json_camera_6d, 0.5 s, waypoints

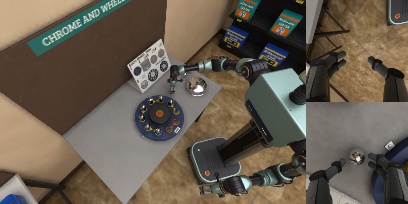R 163 -118 1500, 0 50 86, 6 86 -50, 53, tips 0 -35 145, 12 34 147, -12 35 147. L 320 527 1003, -34 54 77, 94 19 28, 52, tips 0 35 146, 12 -34 146, -12 -34 146. Base. Camera 1292, 0 -50 -87
{"right": {"position": [0.163, -0.118, 1.500], "rotation": [0.998, -0.052, 0.034, 0.062, 0.862, -0.503], "gripper": 0.053, "thumb": [0.000, -0.035, 0.145], "index": [0.012, 0.034, 0.147], "middle": [-0.012, 0.035, 0.147]}, "left": {"position": [0.320, 0.527, 1.003], "rotation": [-0.003, -0.817, 0.576, 0.942, 0.192, 0.277], "gripper": 0.052, "thumb": [0.000, 0.035, 0.146], "index": [0.012, -0.034, 0.146], "middle": [-0.012, -0.034, 0.146]}, "base": [0.000, 0.000, 0.000]}

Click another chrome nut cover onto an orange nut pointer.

{"right": {"position": [0.164, -0.107, 1.519], "rotation": [0.997, -0.061, 0.043, 0.074, 0.863, -0.499], "gripper": 0.034, "thumb": [0.000, -0.026, 0.145], "index": [0.012, 0.027, 0.147], "middle": [-0.012, 0.027, 0.147]}, "left": {"position": [0.321, 0.527, 1.003], "rotation": [-0.003, -0.817, 0.576, 0.942, 0.192, 0.277], "gripper": 0.053, "thumb": [0.000, 0.034, 0.146], "index": [0.012, -0.034, 0.147], "middle": [-0.012, -0.034, 0.146]}, "base": [0.000, 0.000, 0.001]}
